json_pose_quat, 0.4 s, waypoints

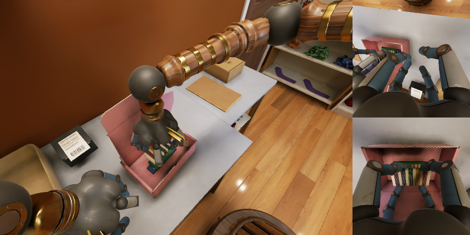R 622 64 110, -1 0 -100, 67 75 -1, 74, tips 0 -46 179, 47 -1 178, -1 48 178, -50 1 178. L 547 253 166, 1 -35 -94, -74 63 -24, 35, tips 0 42 181, 13 0 179, 0 -13 179, -49 1 183. Base. Camera 379 229 623, 44 -46 -77, -73 -68 -1
{"right": {"position": [0.622, 0.064, 0.110], "rotation": [0.004, -0.357, -0.934, 0.004], "gripper": 0.074, "thumb": [0.000, -0.046, 0.179], "index": [0.047, -0.001, 0.178], "middle": [-0.001, 0.048, 0.178], "ring": [-0.050, 0.001, 0.178]}, "left": {"position": [0.547, 0.253, 0.166], "rotation": [0.064, 0.396, -0.901, 0.164], "gripper": 0.035, "thumb": [0.000, 0.042, 0.181], "index": [0.013, 0.000, 0.179], "middle": [0.000, -0.013, 0.179], "ring": [-0.049, 0.001, 0.183]}, "base": [0.000, 0.000, 0.000]}

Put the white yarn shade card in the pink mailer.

{"right": {"position": [0.624, 0.063, 0.103], "rotation": [0.002, -0.356, -0.935, -0.001], "gripper": 0.059, "thumb": [0.000, -0.036, 0.176], "index": [0.035, 0.006, 0.174], "middle": [0.006, 0.034, 0.174], "ring": [-0.035, -0.007, 0.173]}, "left": {"position": [0.547, 0.252, 0.166], "rotation": [0.062, 0.396, -0.902, 0.162], "gripper": 0.033, "middle": [0.000, -0.012, 0.179], "ring": [-0.050, 0.001, 0.183]}}
